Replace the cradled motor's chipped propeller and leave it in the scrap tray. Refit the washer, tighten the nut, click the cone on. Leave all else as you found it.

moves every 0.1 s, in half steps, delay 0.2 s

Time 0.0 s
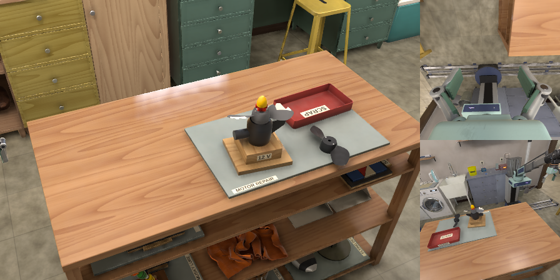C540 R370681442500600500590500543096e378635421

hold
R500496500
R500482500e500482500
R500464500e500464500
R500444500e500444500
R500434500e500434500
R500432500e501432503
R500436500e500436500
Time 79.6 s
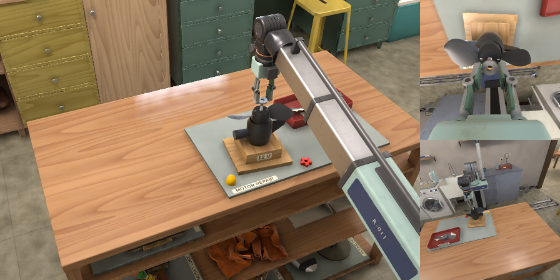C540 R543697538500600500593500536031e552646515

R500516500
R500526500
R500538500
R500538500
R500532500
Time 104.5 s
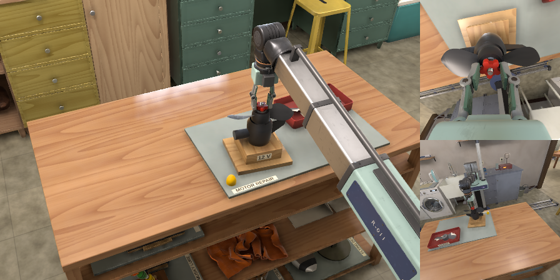C540 R543703538500600500600500507037e552651515

R501502503500646500500
R501502503500648500500
R502502501500648500500
R502502501500648500500
R502502501500648500500
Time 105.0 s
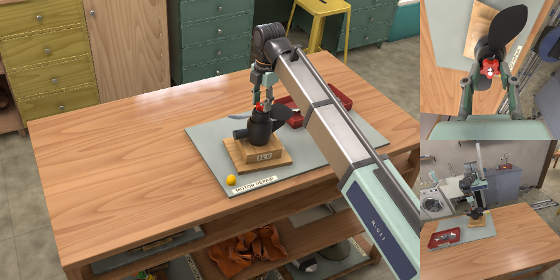C540 R543703538500600500556500417037e552651515

R502502501500648500500
R502502501500648500500
R502502501500648500500
R502502501500640500500
R502502501500600500500
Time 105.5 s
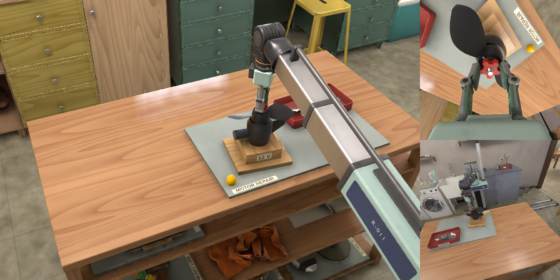C540 R543703538500600500456500410037e552652515

R502500501499556502500
hold
hold
hold
hold
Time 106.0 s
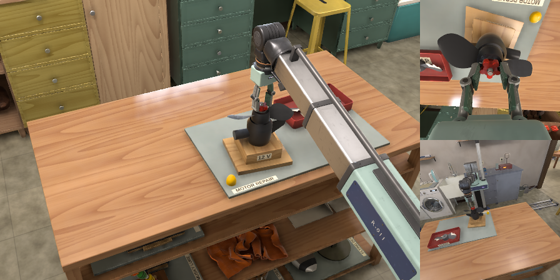C540 R543703538500600500415500447037e552652515

R500500500499488502512
R500500500500472500500
R500500500500434500500
R498500499500398500500
R498500499499370502500
R500500500499358502500
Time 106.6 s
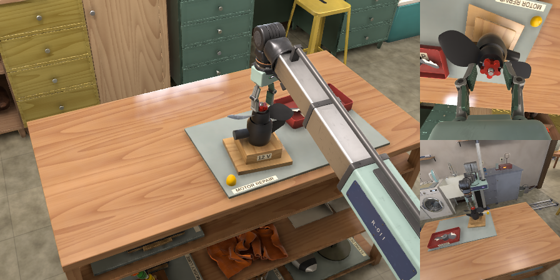C540 R543703538500600500423500436049e552652515

R500500500500354500500
R500500500500352500500
R498500499500352500500
R498500499500352500500
R498500499500352500500
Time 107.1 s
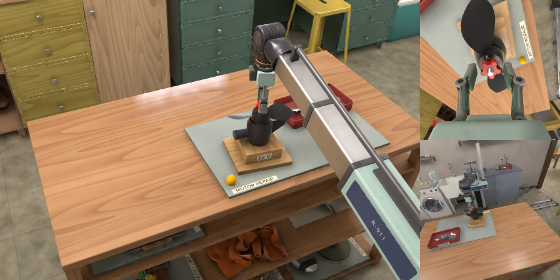C540 R543703538500600500509500400049e552652515

R500500500500352500500
R500500500500352500500
R500500500500352500500
R500500500500354500500
R500500500500354500500
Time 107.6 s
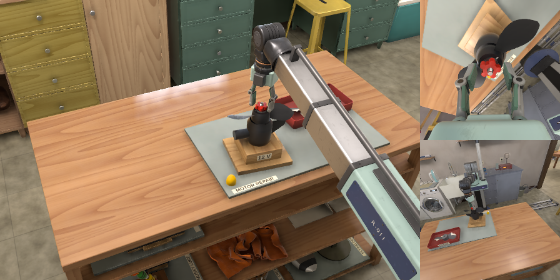C540 R543703538500600500591500459049e552652515

R500500500500354500500
R500500500500352500500
R500500500500352500500
R500500500500352500500
R500500500500352500500
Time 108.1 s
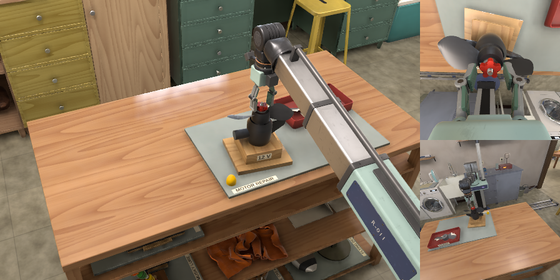C540 R543703538500600500581500558049e552652515

R500500500500352500500
R500500500500352500500
R500500500500354500500
R500500500500354500500
R500500500500354500500
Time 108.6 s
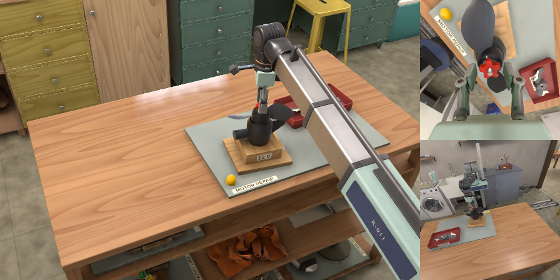C540 R543703538500600500490500599049e552652515

R500500500500352500500
R500500500500352500500
R500500500502352501500
R500500500502360501500
R500500500500400500500
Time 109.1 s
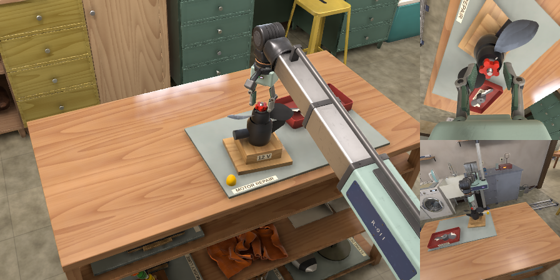C540 R543703538500600500409500541049e552652515

R500500500500444500500
hold
hold
hold
hold
